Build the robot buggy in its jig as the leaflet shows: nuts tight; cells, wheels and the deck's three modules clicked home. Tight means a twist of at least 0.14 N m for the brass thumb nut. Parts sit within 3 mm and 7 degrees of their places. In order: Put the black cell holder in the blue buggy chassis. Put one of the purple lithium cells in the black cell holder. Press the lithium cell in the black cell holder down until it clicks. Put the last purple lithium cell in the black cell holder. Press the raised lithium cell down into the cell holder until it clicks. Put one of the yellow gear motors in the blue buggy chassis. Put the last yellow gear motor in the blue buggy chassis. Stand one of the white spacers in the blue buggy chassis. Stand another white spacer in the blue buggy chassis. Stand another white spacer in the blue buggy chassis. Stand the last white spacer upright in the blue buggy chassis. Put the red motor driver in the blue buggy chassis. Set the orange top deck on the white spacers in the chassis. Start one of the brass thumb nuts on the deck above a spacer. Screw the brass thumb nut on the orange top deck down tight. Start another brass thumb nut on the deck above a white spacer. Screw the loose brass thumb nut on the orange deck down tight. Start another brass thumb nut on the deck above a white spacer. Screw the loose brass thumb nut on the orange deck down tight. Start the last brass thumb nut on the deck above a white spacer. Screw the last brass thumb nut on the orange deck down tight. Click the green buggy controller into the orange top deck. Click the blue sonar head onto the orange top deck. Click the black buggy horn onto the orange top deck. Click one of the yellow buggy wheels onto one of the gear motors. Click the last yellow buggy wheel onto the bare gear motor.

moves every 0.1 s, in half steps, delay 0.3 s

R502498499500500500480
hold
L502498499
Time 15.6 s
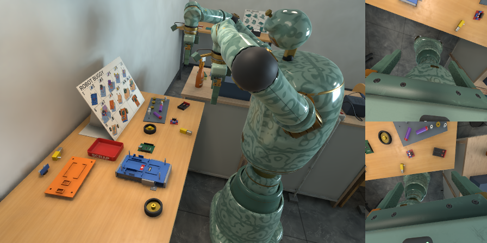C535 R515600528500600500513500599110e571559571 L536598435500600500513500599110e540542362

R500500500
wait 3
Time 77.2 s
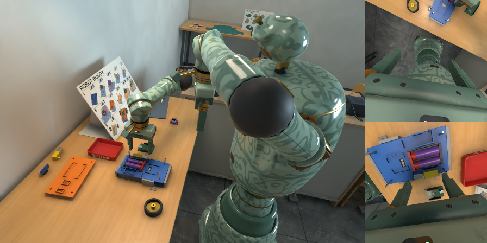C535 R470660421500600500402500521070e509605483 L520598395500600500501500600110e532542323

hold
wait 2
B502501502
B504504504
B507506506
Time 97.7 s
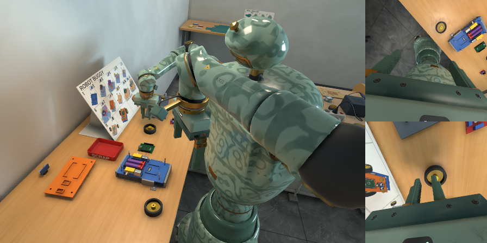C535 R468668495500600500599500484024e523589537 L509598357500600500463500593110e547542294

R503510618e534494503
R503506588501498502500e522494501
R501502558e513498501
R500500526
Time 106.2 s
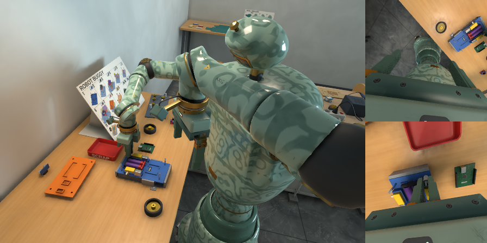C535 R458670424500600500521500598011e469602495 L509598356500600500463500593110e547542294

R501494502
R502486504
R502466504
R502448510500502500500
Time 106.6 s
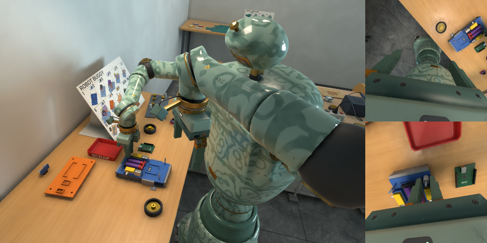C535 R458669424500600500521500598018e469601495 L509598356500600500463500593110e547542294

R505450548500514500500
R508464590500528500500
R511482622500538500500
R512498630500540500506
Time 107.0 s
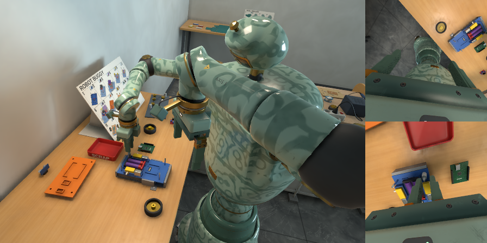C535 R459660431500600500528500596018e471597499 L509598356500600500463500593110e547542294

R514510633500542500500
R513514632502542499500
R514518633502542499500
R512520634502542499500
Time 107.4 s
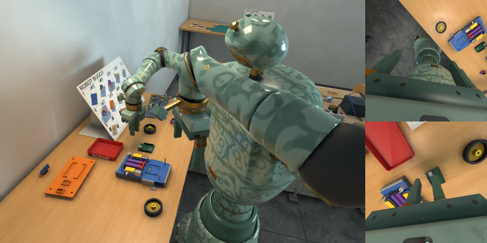C535 R460660454499600499551501586024e489594521 L509598357500600500463500593110e547542294

R511520632500542500500
R513520632500542500500
R514520633502542499500e585482525
R513520632502540499500e572486517
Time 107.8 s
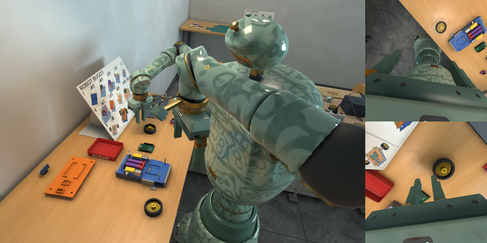C535 R463664482500600499575500567024e511588533 L509598357500600500463500593110e547542294

R511520632500540500500e564490512
R513518632500542500500e551492507
R511516628502540499500e537496504
R510514620502538499500e525500502
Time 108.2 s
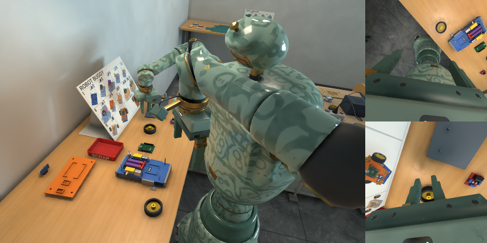C535 R465668509500600499591500542024e527585537 L509598357500600500463500593110e548542294

R508508590501528502500
R506504560501518502500
R504500529502508499500
R499500509502504499500
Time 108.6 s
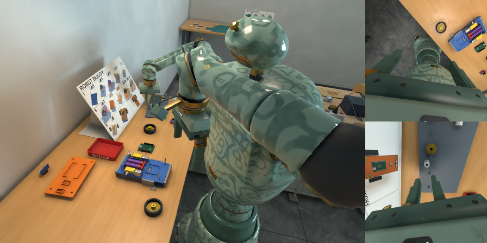C535 R467671533500600499599500516024e533585538 L509598357500600500463500593110e547542294

hold
hold
R502498499
hold
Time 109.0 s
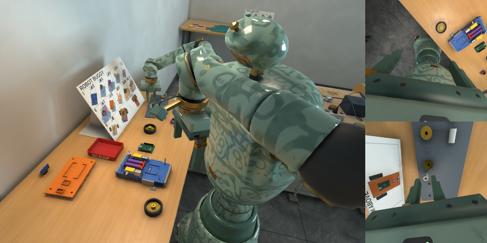C535 R468672537500600500599500512024e533584538 L509598357500600500463500593110e547542294

R502504499
R499516498
R499524498
R499524498
R500518500
hold
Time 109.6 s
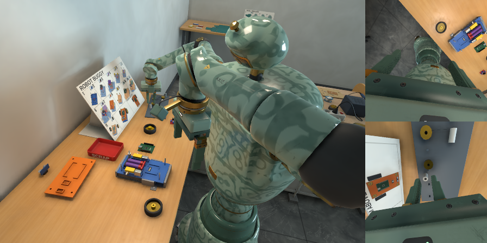C535 R468674537500600500599500512024e532585538 L509598357500600500463500593110e547542294

hold
R500498500500500500476
hold
hold
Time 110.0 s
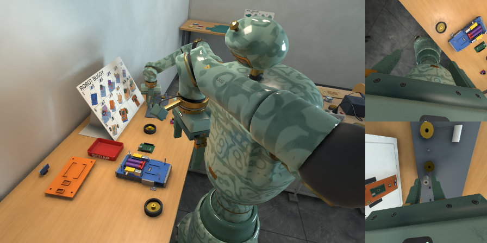C535 R467677537500600500599500512024e531586538 L509598357500600500463500593110e547542294

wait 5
R502500499
hold
hold
hold
R500492500
R500482496
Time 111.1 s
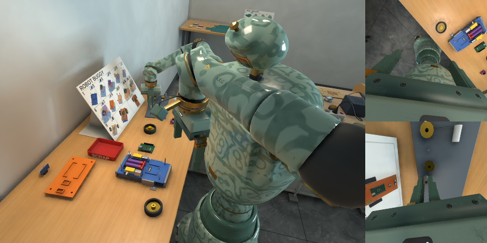C535 R468677537500600500599500512011e531586538 L509598357500600500463500593110e547542294

R499468478500494500500
R496456456500488500500e513494501
R492454421500480500500e504496500
R488456392500472500500e484496498
R486462376500466500500e468498496
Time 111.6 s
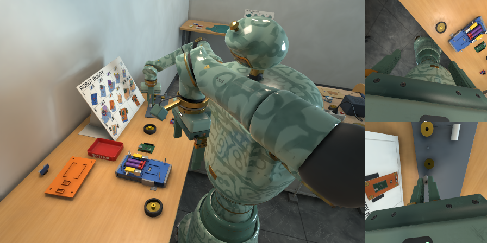C535 R467672534500600500599500515011e533584538 L509598357500600500463500593110e547542294

R485466369499464498500e452506494
R486472367497464499500e437514490
R486476367498464501500e429516487
R486478367498464501500e417518479
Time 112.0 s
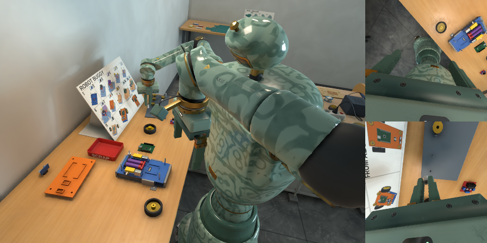C535 R465663512500600501594500535011e527584537 L509598356500600500463500593110e547542294

R486480367499464498500e404524469
R486482367499466498500
R486484367498466501500
R486486367498464501500
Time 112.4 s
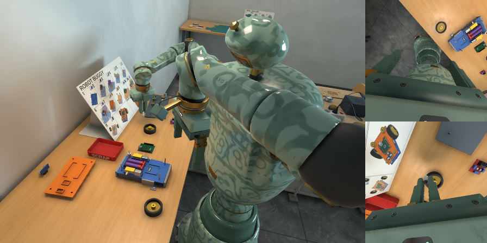C535 R462658480500600500579500561011e510588533 L509598357500600500463500593110e547542295

R486488367498464501500
R486492365500464500500e396518405
R487494364500466500500e403510396
R486498365498466501500
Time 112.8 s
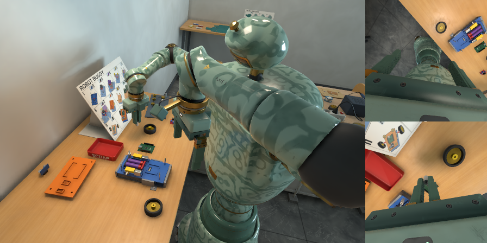C535 R459655456500600500564500577011e487594519 L509598357500600500463500593110e547542295

R486502367498464501500
R488508370498464501500
R489516383498468501500
R490520411498476501500
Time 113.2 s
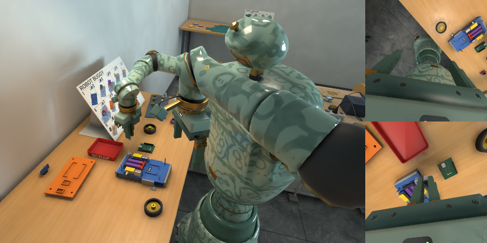C535 R456655428500600501543499590011e468596495 L509598356500600500463500593110e547542295

R494518446498486501500
R497512477498494501500
R499504494
hold
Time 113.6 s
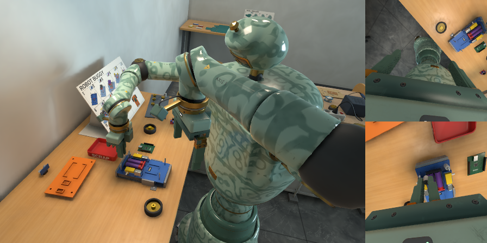C535 R454658406500600501523499597011e462598477 L509598356500600500463500593110e547542295

hold
R501502502
R501504502
R500506500
R502508499502500504500
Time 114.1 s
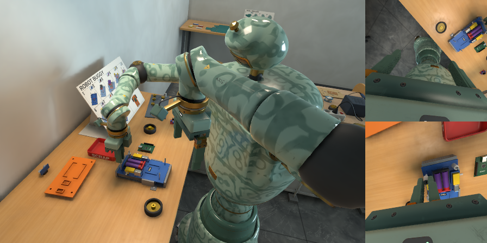C535 R454659404500600500522500598011e462599476 L509598356500600500463500593110e547542294

R502510499501500508500
R503510501501500513500
R503508501502500514500
R503508501502500510500
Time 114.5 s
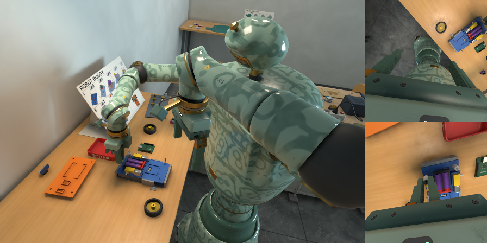C535 R454660404498600501522500598011e462599476 L509598356500600500463500593110e547542294

R502510499
R502512499500500496500
R500510500499500492500
R498508501497500488500
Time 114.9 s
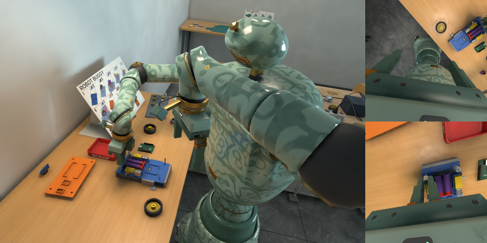C535 R454662404490600502522500598011e462600475 L509598356500600500463500593110e547542294

R498510501498500490500
R498512501498500490500
R500510500
R501510502
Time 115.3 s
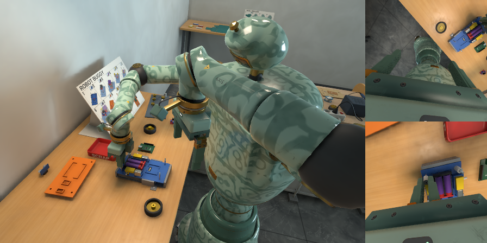C535 R454665404497600501522500598011e462602476 L509598356500600500463500593110e547542294

R501510502
R500512500
R500512500
R502510499
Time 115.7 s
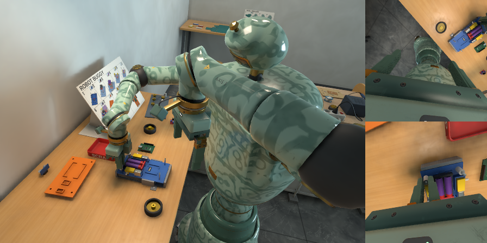C535 R454667404500600500522500598011e462603476 L509598356500600500463500593110e547542294

R503508501
hold
hold
R500500500
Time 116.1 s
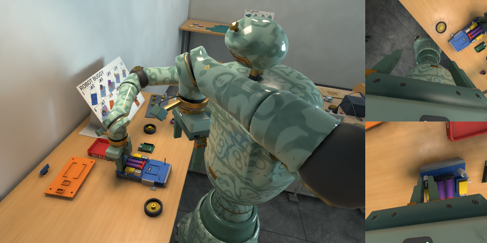C535 R454670404500600500522500598011e463604476 L509598356500600500463500593110e547542294

hold
hold
hold
hold
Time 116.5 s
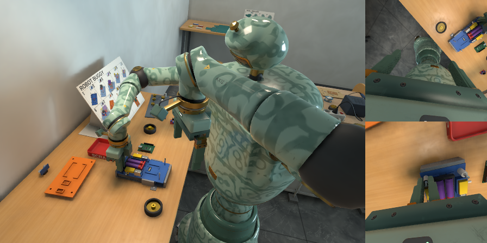C535 R454670404500600500522500598011e463604476 L509598356500600500463500593110e547542294

hold
R501500502500500500510
R501500502500500500507
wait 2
R502496499
R502488499
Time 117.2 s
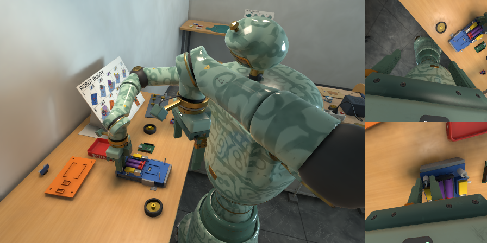C535 R454670404500600500522500598018e463604476 L509598356500600500463500593110e547542294

R502474506500506500500
R503458518500522500500
R508450538500544500500
R514456564500568500500
R518468584500584500506
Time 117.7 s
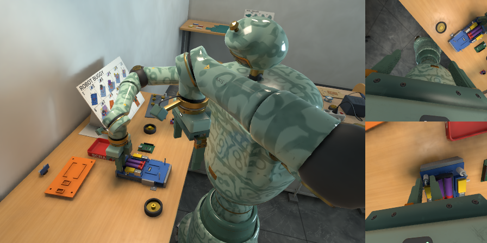C535 R454666405500600500525500597018e463602478 L509598356500600500463500593110e547542294

R520482592500588500500
R520490592500588500500
R520496593499588498500
R520498593499588498500
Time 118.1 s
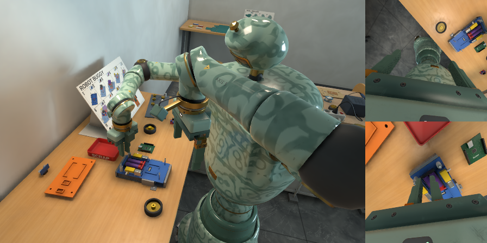C535 R457658421500600500574501567024e468600493 L509598357500600500463500593110e547542294

R520502593500588500500
R520504593502588499500
R520504593502588499500
R520506593500588500500
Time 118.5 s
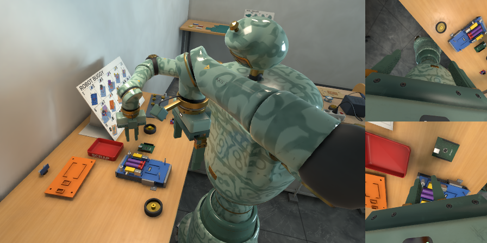C535 R461657438500600499599500517024e480600512 L509598356500600500463500593110e547542294

R520508592500588500500
R520508592500588500500
R520508592502588499500
R520508593500588500500
